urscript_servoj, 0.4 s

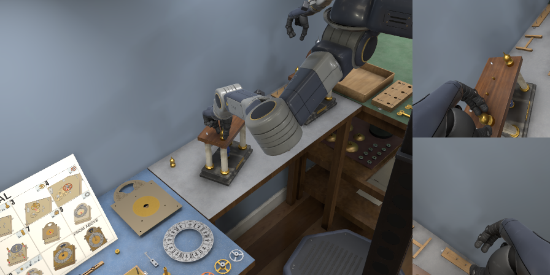R joints 75 85 -106 120 42 -62 70, 445 -281 1133, 0 -1 -100, 98 -18 0, 28, tips 15 25 125, 24 68 125, 6 68 125, -10 40 66, -21 39 59. L joints 81 75 -119 106 67 -31 0, 423 257 1035, -1 -1 -100, -84 55 0, 22, tips 15 -28 124, 24 -65 125, 6 -65 126, -10 -40 66, -22 -39 60. Torso joints 795. Base. Camera -210 1108 1889, 49 -60 -63, -80 -59 -7
servoj([1.3049, 1.4789, -1.8501, 2.0935, 0.7260, -1.0833, 1.2205]) # right
rq_move(182) # right
set_thumb([0.015, 0.025, 0.125]) # right
set_index([0.024, 0.068, 0.125]) # right
set_middle([0.006, 0.068, 0.125]) # right
set_ring([-0.010, 0.040, 0.066]) # right
set_little([-0.021, 0.039, 0.059]) # right
servoj([1.4113, 1.3170, -2.0716, 1.8432, 1.1703, -0.5347, -0.0006]) # left
rq_move(197) # left
set_thumb([0.015, -0.028, 0.124]) # left
set_index([0.024, -0.065, 0.125]) # left
set_middle([0.006, -0.065, 0.126]) # left
set_ring([-0.010, -0.040, 0.066]) # left
set_little([-0.022, -0.039, 0.060]) # left
set_torso([0.795])
set_base([0.000, 0.000, 0.0000])

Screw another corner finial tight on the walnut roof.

servoj([1.3043, 1.4778, -1.8512, 2.0909, 0.7259, -1.0816, 1.2196]) # right
rq_move(181) # right
set_thumb([0.015, 0.026, 0.125]) # right
servoj([1.5267, 0.9160, -1.9700, 1.9905, 0.3874, -1.0431, 0.7713]) # left
rq_move(198) # left
set_thumb([0.016, -0.029, 0.124]) # left
set_ring([-0.010, -0.040, 0.065]) # left
set_base([0.000, 0.000, 0.0001])
